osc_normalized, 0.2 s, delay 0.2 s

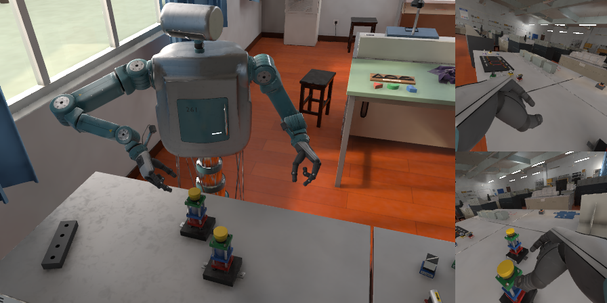R 437 -104 1021, 7 76 -64, 100 -9 0, 41, tips 15 8 124, 15 85 125, 6 43 74. L 454 332 1019, 64 -45 -62, -58 -82 0, 11, tips 15 -28 124, 15 -66 125, 6 -44 74. Base. Camera 1403 99 1770, -84 -1 -55, 2 100 -4

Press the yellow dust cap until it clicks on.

done
